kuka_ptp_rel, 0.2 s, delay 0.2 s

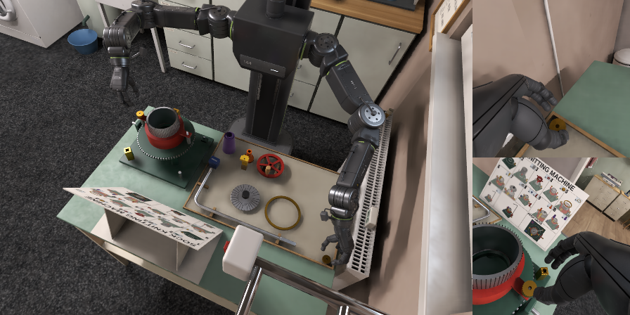R joints 81 80 -65 104 93 -67 20, 507 -352 246, -5 22 -97, 99 16 -1, 36, tips 13 15 105, 20 63 105, 5 64 106, -9 33 55, -18 33 50. L joints 69 50 -77 57 48 -45 92, 697 457 60, 40 -25 -88, -51 -86 1, 37, tips 13 -14 104, 20 -65 105, 5 -64 105, -8 -34 56, -18 -33 51. Torso joints 609. Base. Camera 1046 237 981, -52 -18 -83, -38 92 4

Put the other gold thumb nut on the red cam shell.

R: PTP_REL {A1 0.00, A2 -0.05, A3 0.00, A4 -0.04, A5 -0.02, A6 -0.02, A7 0.00}
R: GRIP(36.0)
L: PTP_REL {A1 -0.06, A2 0.00, A3 0.02, A4 -0.02, A5 -0.02, A6 0.04, A7 0.01}
